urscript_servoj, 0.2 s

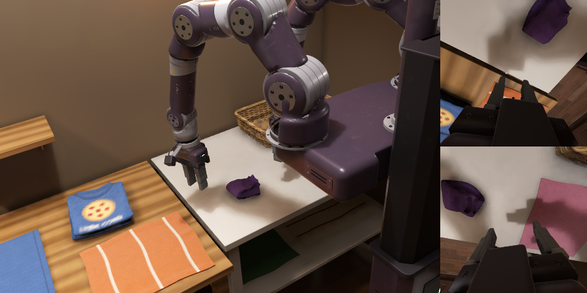R joints -34 38 42 88 -1 11 11, 351 8 103, 1 0 -100, 42 -91 0, 80. L joints 22 32 55 78 4 18 -96, 374 309 100, -4 -4 -100, -94 -33 5, 36. Torso joints 826. Base. Camera -541 664 806, 77 -37 -52, -49 -87 -10
servoj([-0.5981, 0.6676, 0.7383, 1.5396, -0.0220, 0.1842, 0.1872]) # right
rq_move(38) # right
servoj([0.3787, 0.5587, 0.9603, 1.3667, 0.0724, 0.3087, -1.6774]) # left
rq_move(157) # left
set_torso([0.826])
set_base([0.000, 0.000, 0.0000])

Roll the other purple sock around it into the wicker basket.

servoj([-0.6579, 0.7149, 0.6988, 1.4766, 0.0068, 0.2401, 0.0787]) # right
rq_move(24) # right
servoj([0.4914, 0.5987, 0.9268, 1.3145, 0.0042, 0.3169, -1.9597]) # left
rq_move(165) # left
set_base([0.000, 0.000, 0.0002])
